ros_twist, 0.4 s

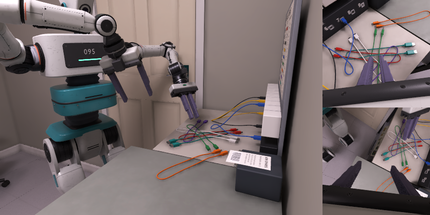R 400 47 1032, -4 42 -91, 76 60 24, 88. L 435 332 888, 60 -18 -78, -30 -95 -1, 18. Base. Camera 1013 -391 1193, -71 64 -27, 68 73 -4

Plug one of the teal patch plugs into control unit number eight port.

right_twist: {linear: {x: 0.041, y: 0.125, z: -0.070}, angular: {x: 0.28, y: 0.16, z: -0.60}}
right_gripper: {position: 0.077}
left_twist: {linear: {x: -0.173, y: -0.057, z: -0.081}, angular: {x: 0.04, y: 0.09, z: -0.43}}
left_gripper: {position: 0.014}
cmd_vel: {linear: {x: 0.000, y: 0.000}, angular: {z: 0.000}}
